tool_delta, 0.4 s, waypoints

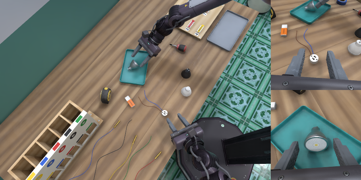R -14 847 504, -61 67 -43, -58 0 81, 64. L 135 771 176, -34 51 79, 92 0 40, 40. Camera 898, -3 93 37, 100 3 0

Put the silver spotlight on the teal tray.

R523500442500500500500 L500500500
